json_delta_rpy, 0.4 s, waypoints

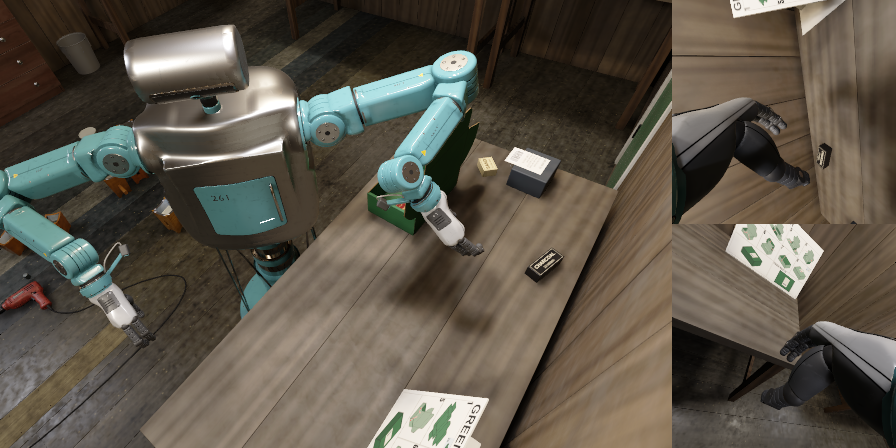R 374 -264 931, 0 9 -100, 89 45 4, 62, tips 15 8 124, 21 86 125, 4 85 125. L 343 500 1071, -32 62 -71, -95 -26 19, 75, tips 15 -2 125, 21 -92 125, 4 -92 125. Base. Camera 843 217 1804, -62 1 -79, 13 99 -9

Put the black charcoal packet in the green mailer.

{"right": {"position": {"x": -0.3, "y": -0.5, "z": -0.2}, "thumb": {"thumb_x": 0.0, "thumb_y": -0.3, "thumb_z": 0.0}, "index": {"index_x": 0.0, "index_y": 0.2, "index_z": 0.0}, "middle": {"middle_x": 0.0, "middle_y": -0.2, "middle_z": 0.0}}, "left": {"position": {"x": -15.8, "y": 130.6, "z": -95.8}, "rotation": {"roll": -5.4, "pitch": -10.9, "yaw": 6.1}, "grip": 0.79, "thumb": {"thumb_x": 0.1, "thumb_y": 0.2, "thumb_z": 0.0}, "index": {"index_x": 0.0, "index_y": -0.2, "index_z": 0.0}, "middle": {"middle_x": 0.0, "middle_y": -0.4, "middle_z": 0.0}}}
